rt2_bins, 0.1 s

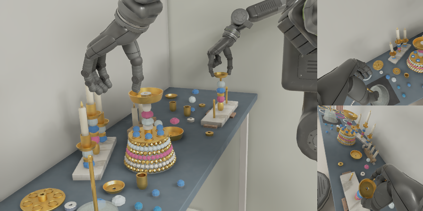R 342 -342 174, -13 15 -98, 77 64 0, 34, tips 15 13 124, 15 79 125, 7 45 63, -10 43 56, -22 42 51. L 326 434 337, 1 -20 -98, -100 0 -1, 47, tips 15 -16 124, 21 -78 126, 4 -78 125, -12 -78 122, -27 -80 109. Base. Camera -25 1019 518, 40 -86 -32, -91 -41 -5

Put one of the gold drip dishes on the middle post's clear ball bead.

0 128 128 126 128 128 128 204 128 128 128 128 128 128 128 128 128 128 128 128 128 128 128 128 128 128 128 128 128 128 128 128 128 128 128 128 128 128 128 128 128 128 128 128 128 128 128 128
